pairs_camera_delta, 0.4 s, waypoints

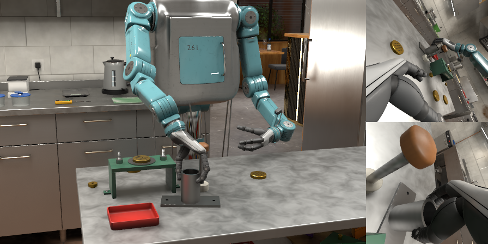R 21 164 1352, -12 99 -8, 93 9 -36, 48, tips 14 15 124, 22 80 126, 4 76 126. L 222 53 1753, -99 -13 -4, 3 -52 85, 96, tips 15 12 123, 21 -106 124, 4 -106 125. Base. Camera 556, 1 -97 -23

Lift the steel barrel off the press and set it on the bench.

R: position x=-1 y=+6 z=+2 rotation rx=+0.1 ry=+0.0 rz=+0.1 grip=-14 thumb thumb_x=+0 thumb_y=+8 thumb_z=-1 index index_x=-1 index_y=-6 index_z=-1 middle middle_x=+0 middle_y=-3 middle_z=-1 | L: position x=+0 y=+0 z=+0 | base forward=+0 left=+0 turn_left=+0.0
